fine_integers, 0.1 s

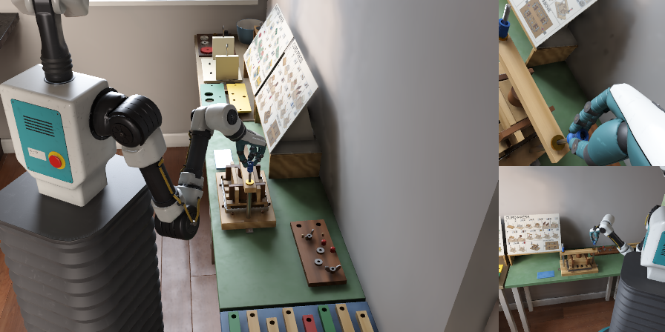R 389 -319 246, -2 -4 -100, 87 -50 0, 7, tips 15 34 124, 23 51 125, 7 61 125, -10 43 57, -21 41 52. Base. Camera -898 -841 1195, 76 31 -57, 40 -92 3
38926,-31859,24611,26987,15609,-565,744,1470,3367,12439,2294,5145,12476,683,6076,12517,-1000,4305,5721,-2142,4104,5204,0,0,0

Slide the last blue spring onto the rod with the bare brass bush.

38897,-31904,21871,26988,15602,-541,0,1415,4041,12230,2337,5094,12400,641,5392,12226,-1008,4313,5711,-2100,4101,5216,4,-1,1
